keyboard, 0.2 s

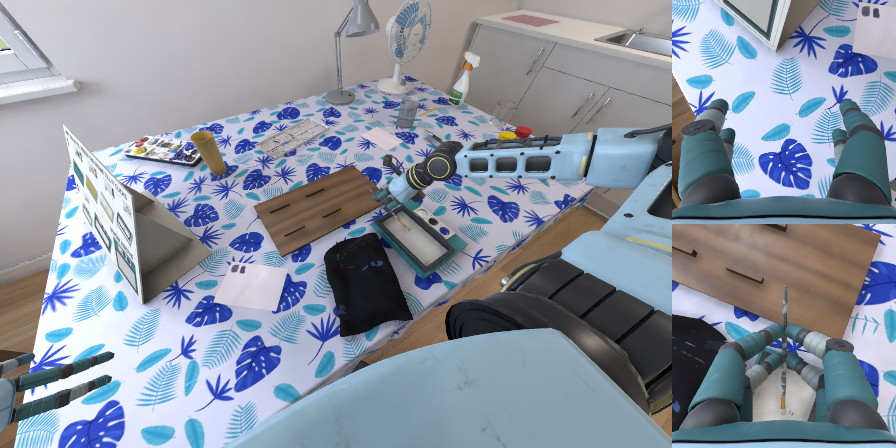R 134 480 461, -44 85 30, 56 0 83, 0, tips 19 -7 130, 19 9 130, -19 8 130, -19 -8 131. L -456 443 35, -1 87 50, 100 0 2, 112, tips 19 66 131, 19 -66 131, -19 -66 131, -19 66 131. Base. Head -26 52. Camera 565, 0 79 61, 100 0 0

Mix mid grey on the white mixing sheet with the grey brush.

R> d5 w2
